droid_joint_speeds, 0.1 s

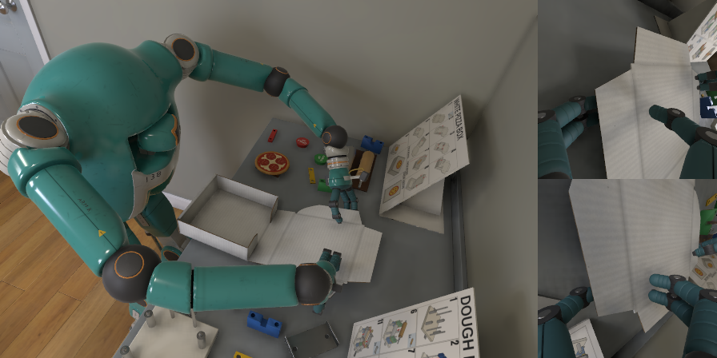R joints 83 39 -60 55 106 -62 -71, 647 -66 59, 11 61 -79, -9 80 60, 54, tips 0 -36 134, 12 35 135, -12 35 135. L joints 65 56 -52 84 -91 42 -69, 632 146 52, 43 -58 -69, -28 -81 51, 55, tips 0 36 134, 12 -35 135, -12 -35 135. Torso joints 451. Base. Camera 655 -552 798, -26 69 -68, 91 40 7

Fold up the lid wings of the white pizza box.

[0.52, -0.20, -0.71, 0.14, -0.71, -0.18, 1.05, 0.57, 0.000, 0.000, 0.000, 0.000, 0.000, 0.000, 0.000, 0.000, 0.000, 0.55, -0.15, -0.57, 0.43, -1.76, 0.77, 2.00, 0.57, 0.000, 0.000, 0.000, 0.000, 0.000, 0.000, 0.000, 0.000, 0.000, 0.006, 0.000, 0.000, 0.00]
